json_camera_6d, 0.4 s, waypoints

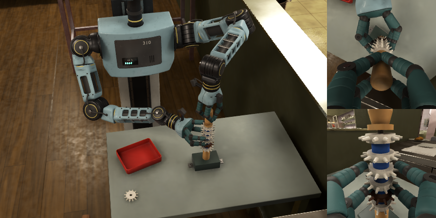R 167 110 1462, 81 37 -46, -59 54 -60, 40, tips 19 -29 130, 19 28 130, -19 17 130, -19 -18 131. L 167 26 1386, 2 75 66, 73 -46 50, 0, tips 19 5 131, 19 -6 131, -19 -6 131, -19 6 131. Base. Camera 1200, -3 -75 -66
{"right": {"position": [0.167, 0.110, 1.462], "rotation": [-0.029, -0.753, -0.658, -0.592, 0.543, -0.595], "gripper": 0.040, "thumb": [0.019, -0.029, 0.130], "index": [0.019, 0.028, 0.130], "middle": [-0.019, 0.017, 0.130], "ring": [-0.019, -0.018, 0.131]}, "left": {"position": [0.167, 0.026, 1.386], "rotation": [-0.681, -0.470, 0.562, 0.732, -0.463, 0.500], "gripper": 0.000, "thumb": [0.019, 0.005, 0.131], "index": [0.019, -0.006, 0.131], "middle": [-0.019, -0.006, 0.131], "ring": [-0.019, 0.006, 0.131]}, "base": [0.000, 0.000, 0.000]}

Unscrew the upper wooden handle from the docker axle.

{"right": {"position": [0.167, 0.111, 1.462], "rotation": [-0.030, -0.753, -0.658, -0.593, 0.543, -0.595], "gripper": 0.025, "thumb": [0.019, -0.013, 0.126], "index": [0.020, 0.002, 0.120], "middle": [-0.018, 0.003, 0.125], "ring": [-0.018, -0.003, 0.125]}, "left": {"position": [0.167, 0.025, 1.386], "rotation": [-0.435, -0.586, 0.683, 0.900, -0.304, 0.313], "gripper": 0.014, "thumb": [0.019, 0.015, 0.131], "index": [0.019, -0.015, 0.131], "middle": [-0.019, -0.016, 0.131], "ring": [-0.019, 0.015, 0.131]}, "base": [0.000, 0.000, 0.000]}
